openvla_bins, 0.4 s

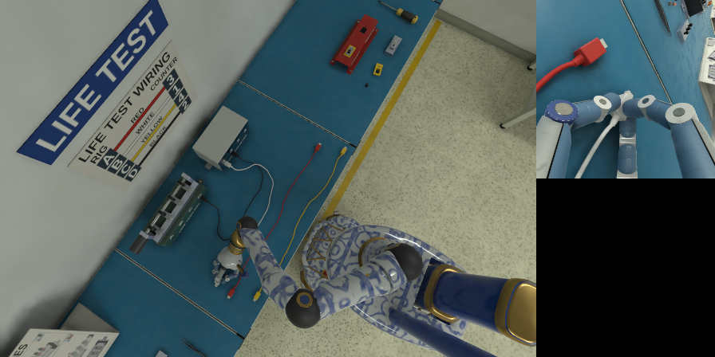R -180 374 1060, -43 83 34, -88 -31 -36, 7, tips 0 -14 146, 4 3 141, -12 10 146. Base. Camera 1139, 0 -23 -97

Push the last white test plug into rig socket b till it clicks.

120 105 109 128 137 177 0 128 128 128 127 128 128 127 127 127 128 128 128
